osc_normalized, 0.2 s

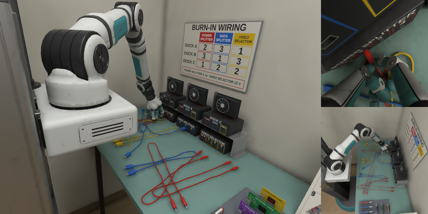R 606 407 823, 48 0 -88, -88 -1 -48, 39, tips 0 28 100, 8 0 146, 16 22 108, -16 22 108, -9 1 145. Base. Camera -40 -470 1305, 55 75 -36, 82 -58 6

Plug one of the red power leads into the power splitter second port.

[-0.017, 0.000, -0.003, 0.000, 0.000, 0.000, 0.51, 0.000, 0.000, 0.000, 0.000, 0.000, 0.000, 0.000, 0.000, 0.000, 0.000, 0.000, 0.000, 0.000, 0.000, 0.000, 0.000, 0.000, 0.000]
